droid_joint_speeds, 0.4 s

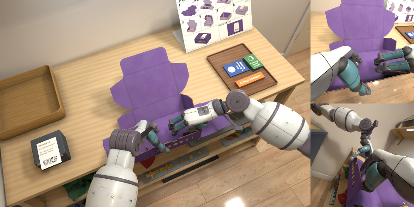R joints 46 25 -35 91 86 -54 -56, 686 34 853, 12 47 -88, 21 85 48, 39, tips 22 29 153, 29 88 155, 6 88 154. L joints 48 38 -38 98 56 -67 50, 695 125 842, -27 -53 -80, -95 -2 32, 92, tips 21 1 153, 30 -116 155, 8 -107 153. Torso joints 514. Base. Camera 272 272 1808, 51 -17 -84, -39 -92 -5

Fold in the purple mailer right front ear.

[0.00, 0.00, 0.00, -0.01, 0.00, 0.00, 0.00, 0.67, -0.002, -0.005, 0.002, 0.000, 0.000, 0.000, 0.000, 0.000, 0.000, 0.00, 0.00, 0.00, -0.01, 0.00, 0.00, 0.00, 0.14, 0.001, 0.003, 0.000, 0.000, 0.000, 0.000, -0.008, -0.021, -0.002, 0.000, 0.000, 0.000, 0.000]
